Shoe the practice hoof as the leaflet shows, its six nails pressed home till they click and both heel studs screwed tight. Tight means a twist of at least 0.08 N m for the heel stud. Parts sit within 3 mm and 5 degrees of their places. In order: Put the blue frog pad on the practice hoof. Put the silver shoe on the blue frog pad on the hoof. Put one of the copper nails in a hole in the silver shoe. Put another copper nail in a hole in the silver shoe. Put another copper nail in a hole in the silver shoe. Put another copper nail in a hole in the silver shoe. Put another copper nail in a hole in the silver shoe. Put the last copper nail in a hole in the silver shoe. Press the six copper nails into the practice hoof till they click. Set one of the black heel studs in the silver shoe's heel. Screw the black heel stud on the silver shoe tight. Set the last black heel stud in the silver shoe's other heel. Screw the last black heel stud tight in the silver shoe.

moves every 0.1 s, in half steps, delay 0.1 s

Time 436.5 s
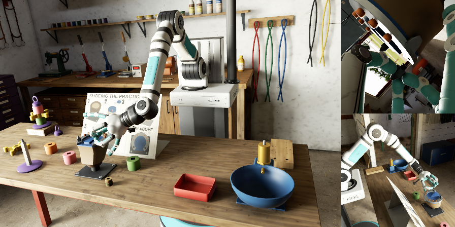C519 R414603499411544510485492401012t500483632i593470643m508512632r493509633l405469642e498502559

hold
hold
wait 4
R498498504
hold
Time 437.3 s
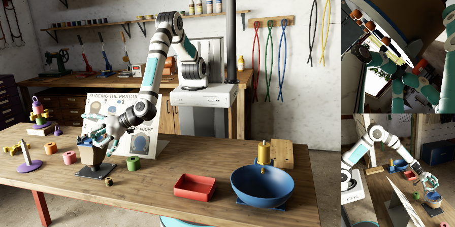C519 R413603499411544510485492401012t500483632i593470643m508512632r493509633l405469642e497503558

hold
hold
R501500502500504500500
R501500502500508500500
R500500500500510500500
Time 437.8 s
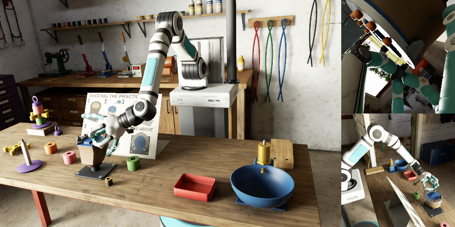C519 R412604500411544511484492402012t500483632i593470643m508512632r493509633l405469642e497503558

R498500501500510500500
R500500503500510500500
R501500502500512500500
R500500500501512502500
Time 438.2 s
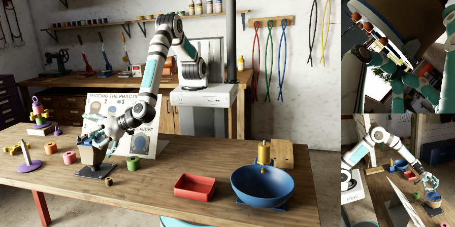C519 R412604499412544518477493403012t500483632i593470643m508512632r493509633l405469642e497506556

R498500501501510502500
R500500503500510500500
R500498503500510500500
R500500500501510502500
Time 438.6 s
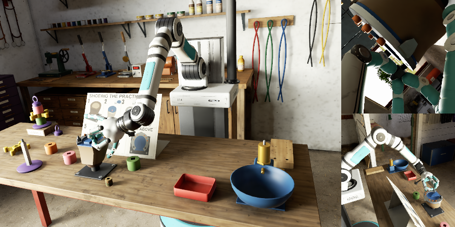C519 R413604500413543526469493405012t500483632i593470643m508512632r493509633l405469642e496509553

R500502500501508502500
R501500502501504502500
hold
R500498503m499498499r502498499l501500500
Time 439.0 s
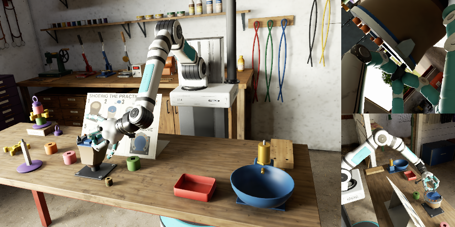C519 R413605500415542531463493407012t500483633i593470643m508511631r493509633l405469642e496511551

hold
hold
R498498501
hold
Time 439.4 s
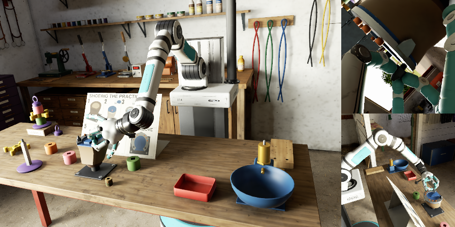C519 R413605499414542531463494407012t500483633i593470643m508511632r493509633l406470643e496511551

R498498501
hold
R500500503
R500502503
hold
R500500500
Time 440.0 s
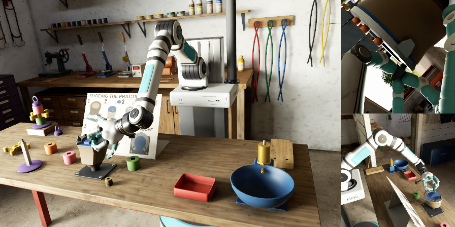C519 R412605499415542531463494407012t500483633i593470643m508511631r494509633l406470643e496512551

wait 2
Rt500504497i499500501r501498497l501501501
Rt500505497i497501501r502497497l503501502
Rt500505496m499497498
Ri497501501l503501502
Rt500504497m499498499r501498498l501500501
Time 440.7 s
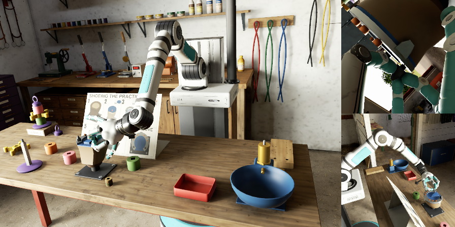C519 R412605499414542531463494407011t500483633i591471644m508511631r493508632l409470644e495512551

Rt500501499i501500500m500499499r500499499l499500500
Rt500499500m500501500r500501500l499500499
Rm501501500r500501500l499500499
Rt500499500m501501500r499501500
Rm501501500r499501500
Rt500497499m502503500r498503500
Rt500496499m502503500r498503500
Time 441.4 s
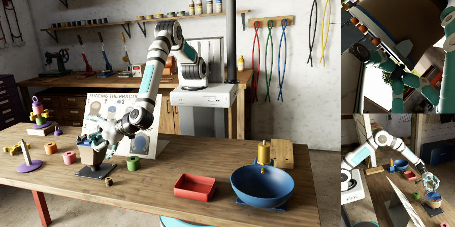C519 R413605499414542531463494407015t500480633i591471644m509512631r492509632l408470644e496512551

hold
Rt500500501i510496494m502502501r497505500l490496494
Rt500502500i513495492r497505500l485495491
R504496502t500503500i513496492l485495490
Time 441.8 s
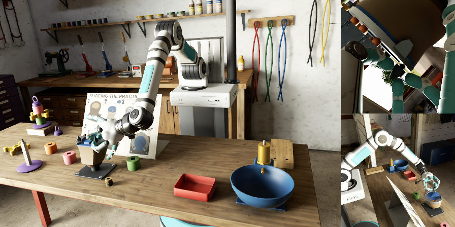C519 R412605499414542531463494407023t500477633i596469642m511515632r490514632l403469641e496512551

R510492500i512496491m501501501l489496491
R513488498i509497493l495498496
R517486496i506498494
R517484496l496499496
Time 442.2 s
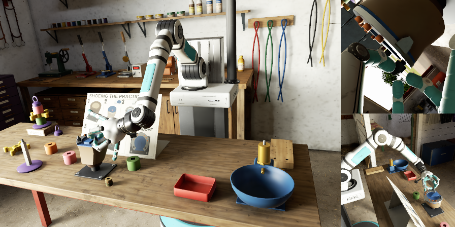C519 R415604498414542531464494407024t500480632i611464631m512516632r488516632l391464633e497511551

R515484497i502499498l497499497
R509488499
hold
R500498503
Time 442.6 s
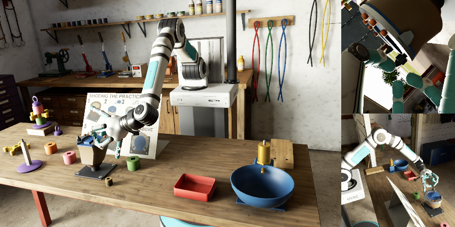C519 R418601497414542531463494407025t500480633i612464630m512516633r488516632l388463630e499510551

hold
R500498503500500497500
R501490502500498486500
R503480500500496473500
R504470502500492463500
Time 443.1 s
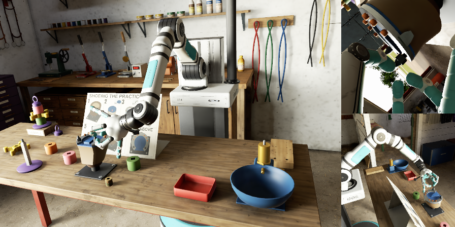C519 R418601497416545530464495407025t500480633i613463629m512516633r488516632l388463630e499508553

R504468502500490456500
R504468502500486451500
R501470502498484450500
R496472505499480447500
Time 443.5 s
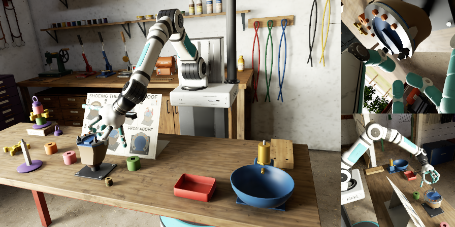C519 R419595497432569525471506404025t500480633i613463629m512516633r488516632l388463629e498500561

R493476507498476445500
R489478508497472444500
R487480509494470443500
R487482509490470445500
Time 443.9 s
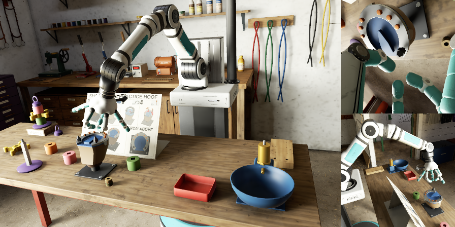C519 R419591498462591514492512401025t500480633i613463629m512516633r488517632l388463629e493496569

R489484508488472452500
R493488507489478464500
R496492505491484474500
R500496503495492486500
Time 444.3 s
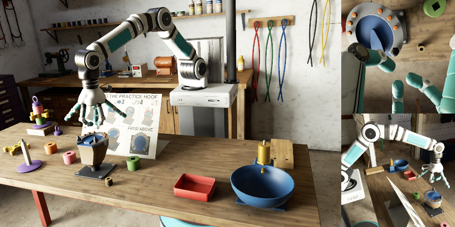C519 R417588499494600502515503401025t500480633i613463629m512516633r488517632l388463629e485498572

hold
hold
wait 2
Rt500499501r500500501
Rt500491507i496501503m505507507r495507507l503501503
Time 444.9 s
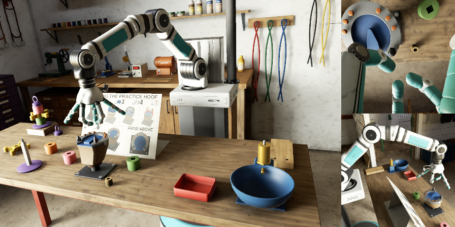C519 R417587499500600500519500402025t500480633i613463629m512516633r488517632l388463629e483499572

Rt500473515i488504510m517524516r483524516l512504509
Rt500449515i479507514m531542516r470542515l521507514
Rt500447507i480507511m531543507r469543507l523508513
Rt500460498i486505506m525534498r475534498l516505508
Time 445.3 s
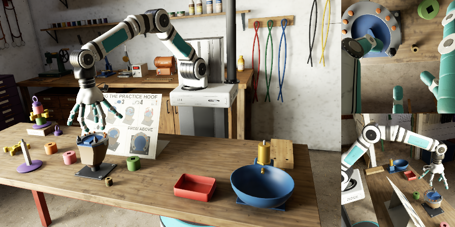C519 R417587499500600500519500402101t500440650i595469643m534547651r466547650l403468640e483499572

Rt500479496l508503504
Rl503501502
hold
Ri501500500
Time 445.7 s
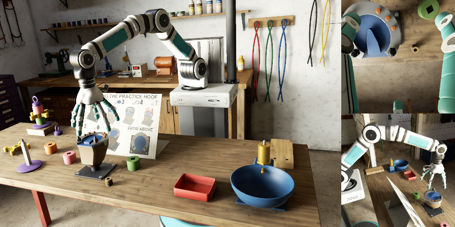C519 R417587499500600500519500402158t500410646i585472647m552572647r447572647l414472646e483499572

R500498503500496500500t500505500i498501500m499499500r501499500l502501500
R500500503500482500500t500509500i495502500m497496500r503496500l505502500
R500500503500466500500t500511500i492503500m495494500r505493500l508503500
R498502504500456500500t500510500i491503500m494492500r506492500l509503500
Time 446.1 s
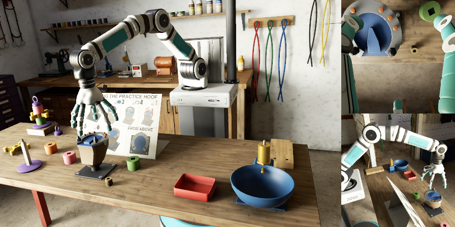C519 R417588499500600500528500404154t500417647i581474647m550569647r449569647l418474647e483499572

R498502504500452500500t500507500i490503500m494492500r506492500l510503500
R498502504500450500500t500506500i490503500m494492500r506492500l510503500
R500502503500450500500t500504500i490503500m494492500r506491500l510503500
R500502503500452500500t500504500i489503500m494492500r507491500l510503500
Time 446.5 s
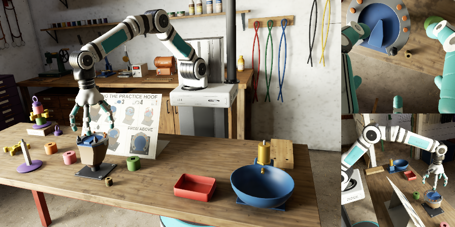C519 R417588499500600501561500420130t500427647i569478647m543559647r457559647l431478647e482499572

R497502502500452500500t500506500i489503500m494492500r507491500l511503500
R497502502500450500500t500507500i489503500m494492500r507491500l511503500
R498502504500450500500t500508500i489504500m494491500r507491500l511504500
R500502503498450501500t500508500i489504500m494491500r507491500l511504500
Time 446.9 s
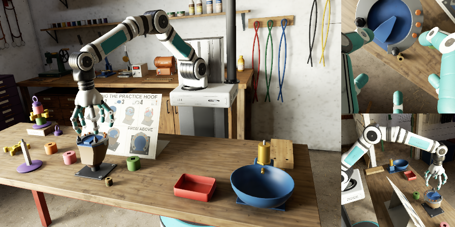C519 R416589499500600501586500448108t500435647i556482647m536549647r465548647l444481647e482500572

R500502503498450501500t500508500i489504500m493491500r507491500l511504500
R498500504500452500500t500508500i489503500m493491500r507491500l511503500
R497502502500452500500t500509500i489503500m493491500r507490500l511503500
R497502502500450500500t500510500i489504500m493490500r507490500l511504500
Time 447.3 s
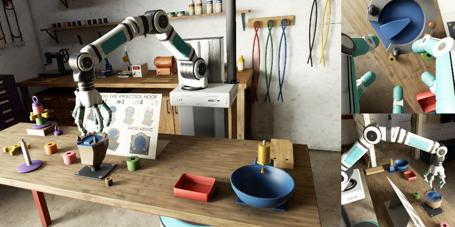C519 R416590500500600501599500483083t500445647i543486647m528539647r473537647l456486647e482500572

R500502503500450500500t500510500i489504500m493490500r507490500l511504500
R500502503500450500500t500511500i489504500m493490500r506491500l511504500
R498502504500450500500t500511500i489504500m493491500r506491500l511504500
R497502502500452500500t500511499i489504499m493491499r507490499l511504499
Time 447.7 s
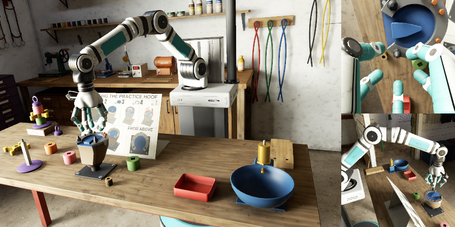C519 R415591500500600501598500522055t500458647i530490647m520527647r481526647l469490647e481500572

R497502502498452501500t500511500i494502499m496494499r504495499l506502499
R500502503498458501500t500511500i495501499m496495499r503495499l506501499
R501500504500468500500t500511500m497496500l503501500
R500500503500482500500t500501499i497501499m498497499r502498499l503501499
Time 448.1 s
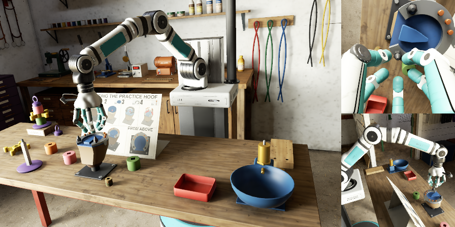C519 R414592500499600500585501552034t500472647i522493646m514519646r487518646l478493646e481500572

Rt500503498i492503497m495493497r505493497l508503497
Rt500503500i500500501m500499500r500500501l501500500
Rt500503501r499501501
Rt500503501l497499502
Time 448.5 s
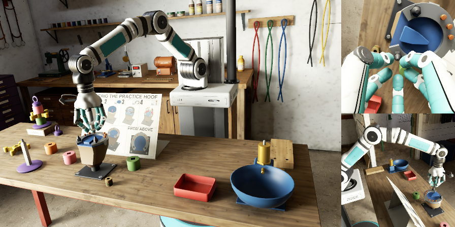C519 R414592500499600500582501557025t500477646i518494646m511515645r489515646l483494645e481500572

Rt500501499i498501499m498498499r502498499l502501499
Rt500501500i501500500m500501500r500501500l499500500
R504498502i501500500
Rr499501501l498499501
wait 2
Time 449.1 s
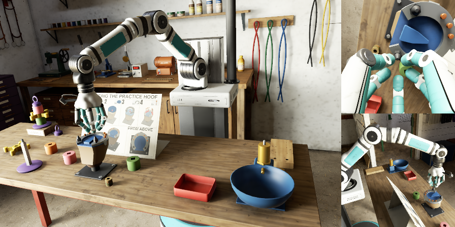C519 R415592500499600500583501556026t500479646i520494646m512517646r488517646l481494646e481500572

R500514500
R500532500499500498500
R498540501
R500538503500500497500
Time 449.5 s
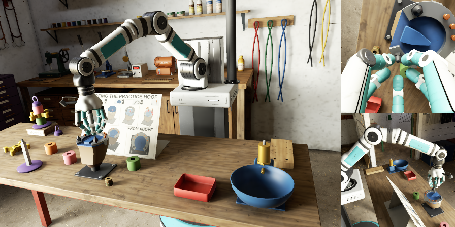C519 R414596500500600500583500557026t500479646i520494647m512517646r488517647l480493646e480501571

R501530502
R501522502
hold
R500500503
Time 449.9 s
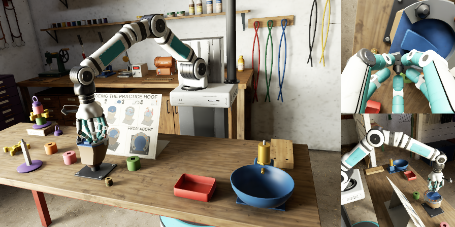C519 R414603500501600500582499557026t500479646i520494647m512517646r488517647l480493646e479504569

hold
hold
R501498502t500501500i498500500m500499500r501498500l501501500
Rt500505500i495501500m498496500r503496500l504502500
Rr503496500l505502500
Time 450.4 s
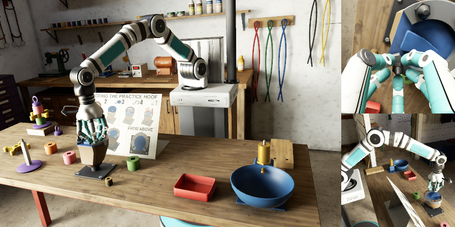C519 R414603500501600500582499557025t500479646i519494647m512517646r488516647l480494647e479504569

Rt500505500i495502500m497496500r503495500l505501500
Rt500505500i495502500m497496500r503495500l505501500
Rt500505500i495502500r504495499l505501500
Rt500499500i499500500m497496500r501499499l501500500
